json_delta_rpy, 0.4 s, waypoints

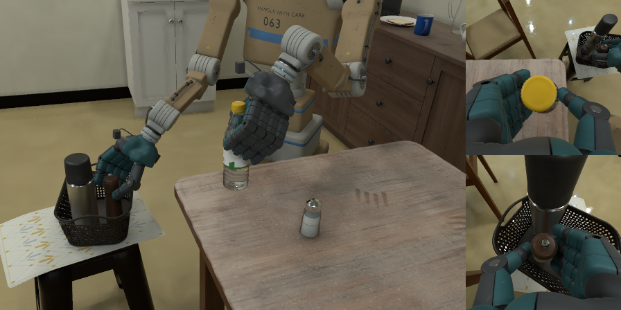R 749 -277 609, 59 -32 -74, -44 -90 4, 36, tips 0 -33 180, 43 28 183, 14 28 183, -14 28 183, -43 28 183. L 762 137 880, 48 -33 -81, -65 -76 -8, 52, tips 0 41 179, 43 -36 184, 14 -36 183, -14 -36 184, -43 -36 183. Camera 1611 525 1369, -79 -37 -49, -45 89 4

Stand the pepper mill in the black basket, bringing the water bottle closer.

{"right": {"position": {"x": 0.2, "y": 0.1, "z": -4.1}, "grip": 0.13, "thumb": {"thumb_x": 0.0, "thumb_y": 23.9, "thumb_z": -8.7}, "index": {"index_x": 0.0, "index_y": -11.0, "index_z": -3.4}, "middle": {"middle_x": 0.0, "middle_y": -12.0, "middle_z": -3.0}, "ring": {"ring_x": 0.0, "ring_y": -12.0, "ring_z": -3.0}, "little": {"little_x": 0.0, "little_y": -10.9, "little_z": -3.4}}, "left": {"position": {"x": -0.2, "y": 0.1, "z": 0.2}, "grip": 0.24, "thumb": {"thumb_x": 0.0, "thumb_y": -23.3, "thumb_z": -5.2}, "index": {"index_x": 0.0, "index_y": 9.7, "index_z": -2.7}, "middle": {"middle_x": 0.0, "middle_y": 12.9, "middle_z": -3.0}, "ring": {"ring_x": 0.0, "ring_y": 11.8, "ring_z": -2.4}, "little": {"little_x": 0.0, "little_y": 9.7, "little_z": -2.7}}}
